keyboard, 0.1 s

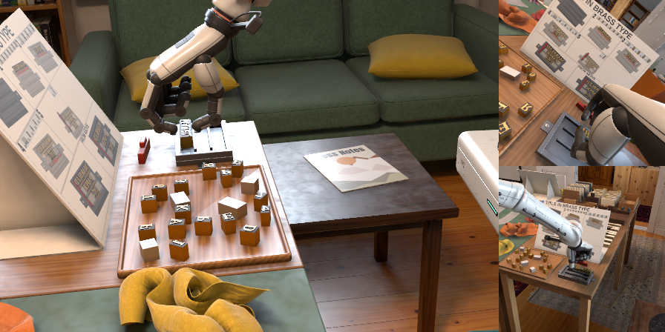R -138 435 1146, -1 100 -2, -98 -1 -17, 11, tips 25 44 155, 25 90 156, 9 62 105, -14 57 93, -30 55 85. Camera 474, -2 40 91, 100 5 0

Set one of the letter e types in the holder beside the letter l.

> d3 r4 s14 q4 x1
